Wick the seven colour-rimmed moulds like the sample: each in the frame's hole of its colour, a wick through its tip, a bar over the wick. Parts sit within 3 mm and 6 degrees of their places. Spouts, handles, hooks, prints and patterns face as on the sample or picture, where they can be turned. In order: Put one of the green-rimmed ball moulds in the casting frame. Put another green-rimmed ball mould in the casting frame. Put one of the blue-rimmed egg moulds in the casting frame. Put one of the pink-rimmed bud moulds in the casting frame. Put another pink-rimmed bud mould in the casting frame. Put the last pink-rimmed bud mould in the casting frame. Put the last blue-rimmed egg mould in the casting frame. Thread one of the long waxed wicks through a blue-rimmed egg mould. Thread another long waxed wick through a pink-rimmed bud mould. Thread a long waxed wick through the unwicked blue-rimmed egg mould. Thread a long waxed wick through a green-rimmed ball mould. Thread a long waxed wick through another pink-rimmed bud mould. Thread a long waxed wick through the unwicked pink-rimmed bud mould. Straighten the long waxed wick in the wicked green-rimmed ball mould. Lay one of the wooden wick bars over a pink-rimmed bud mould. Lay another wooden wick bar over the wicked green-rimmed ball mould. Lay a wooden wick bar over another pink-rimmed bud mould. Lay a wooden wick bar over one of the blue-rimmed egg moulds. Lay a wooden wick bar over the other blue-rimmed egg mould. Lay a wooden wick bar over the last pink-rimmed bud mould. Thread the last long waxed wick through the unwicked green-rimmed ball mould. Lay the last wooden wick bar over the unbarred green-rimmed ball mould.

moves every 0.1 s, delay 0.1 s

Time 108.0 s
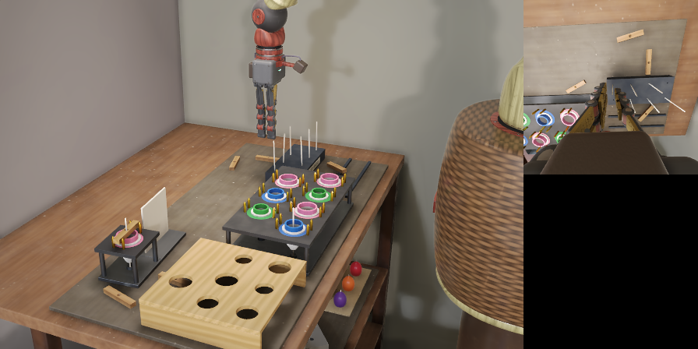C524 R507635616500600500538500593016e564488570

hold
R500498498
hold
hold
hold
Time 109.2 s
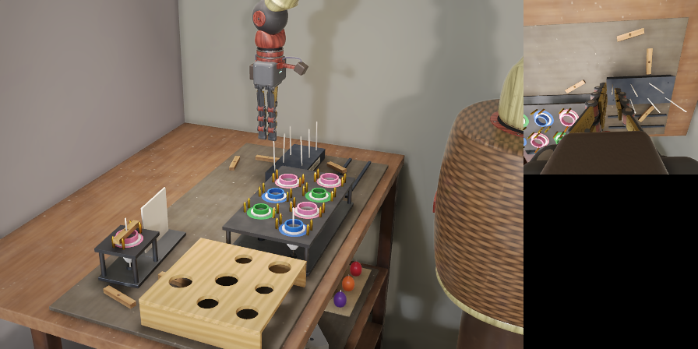C524 R507636616500600500538500593016e564489571

R502515500
R501509500
R501504499
hold
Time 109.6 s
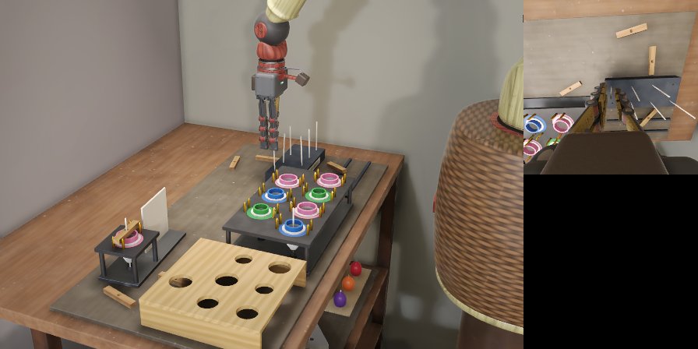C524 R508643616500600500538500593016e562493573

hold
hold
hold
hold
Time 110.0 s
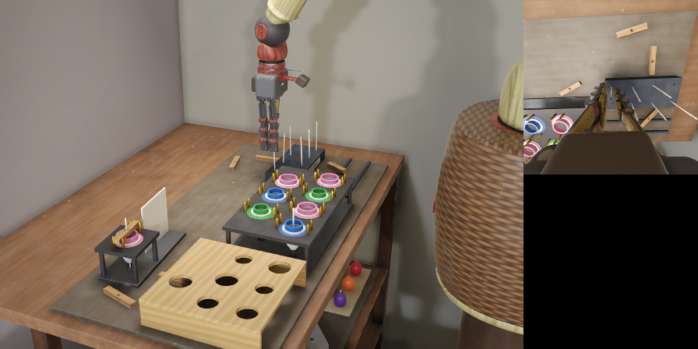C524 R508643616500600500538500593016e562493573

hold
R501497499
hold
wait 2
R500499499500500500484
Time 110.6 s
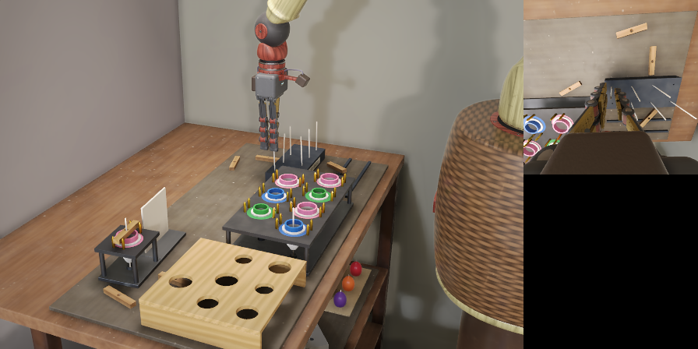C524 R508643616500600500538500593016e562493572

hold
hold
hold
hold
